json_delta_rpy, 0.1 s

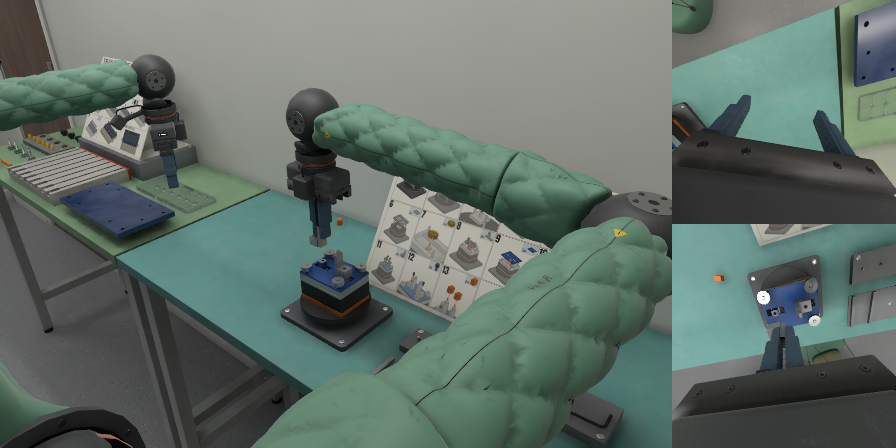R 729 55 1037, 0 0 -100, -26 -97 0, 6. L 785 459 1064, 0 0 -100, 71 71 0, 88. Camera 6 -388 1487, 77 44 -46, 47 -88 -5

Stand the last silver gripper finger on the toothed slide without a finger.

{"right": {"position": {"x": 1.0, "y": 0.3, "z": -2.3}, "rotation": {"roll": -0.5, "pitch": -0.3, "yaw": 0.0}, "grip": 0.00}}
